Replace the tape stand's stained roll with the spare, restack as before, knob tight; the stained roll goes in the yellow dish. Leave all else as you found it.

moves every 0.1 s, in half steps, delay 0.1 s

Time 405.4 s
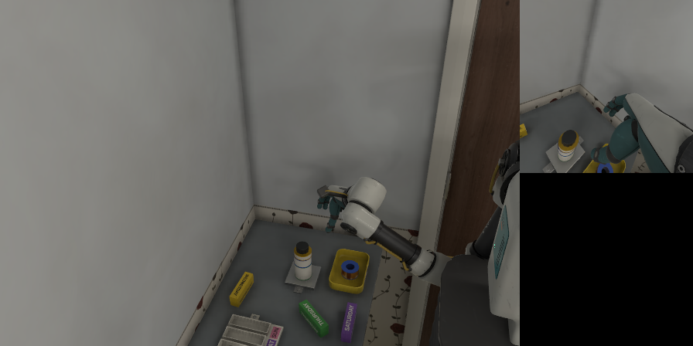C535 R526728517467594511493486599071t514504625i523590626m506589625r490540566l479539560e602730454

done
